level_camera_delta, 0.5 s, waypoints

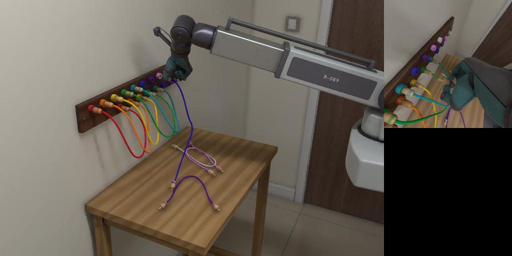R -82 437 1343, -46 89 -4, 42 26 87, 0, tips 18 35 105, 19 58 103, 7 32 70, -8 29 64, -17 31 56. Base. Camera 784, 0 42 91, 100 -1 0

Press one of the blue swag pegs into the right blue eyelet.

R516574608500504500501t504529475i507475476m500500501r500500499l500500501 B500500500
